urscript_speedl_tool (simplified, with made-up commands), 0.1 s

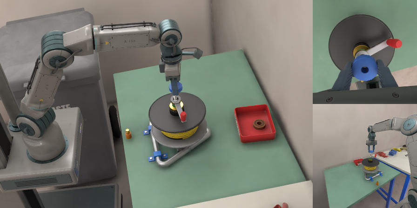R -65 1104 1271, 0 100 -1, -6 -1 -100, 43. Camera 1379, -8 68 73, 99 12 0

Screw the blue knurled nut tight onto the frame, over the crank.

speedl(in_tool([-0.014, -0.010, 0.009, 0.00, 0.00, 0.00]), a=5)
rq_move(178)
